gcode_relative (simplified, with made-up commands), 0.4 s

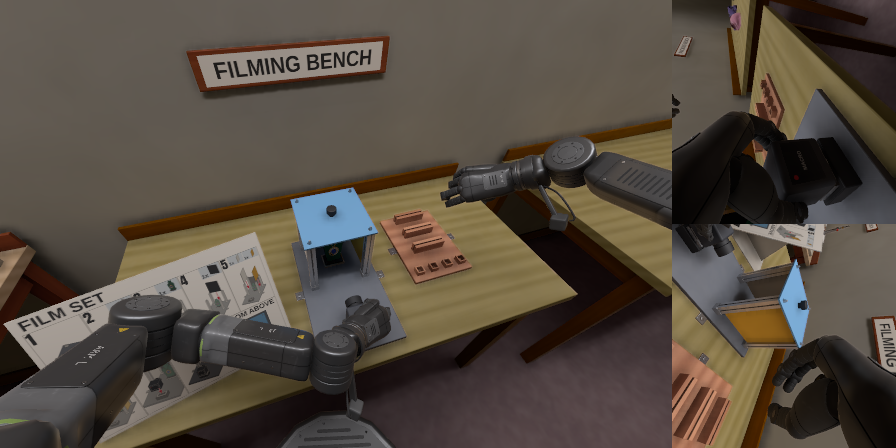R 550 -315 271, 60 9 -79, -12 99 2, 18, tips 15 30 124, 24 63 125, 6 64 125, -10 40 66, -21 39 60. L 343 -79 86, 62 15 -77, -26 97 -1, 55, tips 14 -6 124, 23 -76 126, 6 -76 125, -10 -42 56, -22 -41 51. Base. Head -2 46. Camera 72 -6 695, 69 -2 -72, -4 -100 0

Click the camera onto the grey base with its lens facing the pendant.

T2 G91 G1 X0.0 Y0.4 Z11.0 A0.0 B0.0 C0.0 S72.1
T2 M100 (thumb) 1.0 8.9 0.0
T2 M100 (index) 0.4 -13.9 0.2
T2 M100 (middle) 0.1 -13.5 0.2
T2 M100 (ring) 0.1 3.3 3.2
T2 M100 (little) -0.4 1.0 4.1
